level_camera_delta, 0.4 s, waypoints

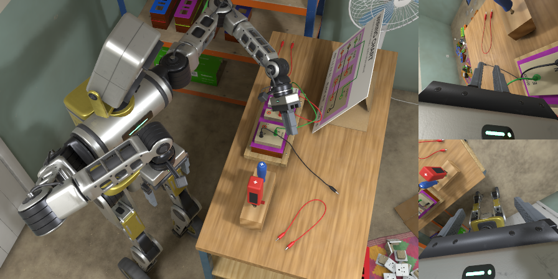R -185 1101 621, 0 100 0, -66 0 -75, 110. L 170 1331 934, 19 64 -74, -39 74 54, 22. Base. Camera 1505, -6 82 57, 100 7 0

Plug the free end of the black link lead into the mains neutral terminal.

R499500500 L542500461519530456500 B500500500
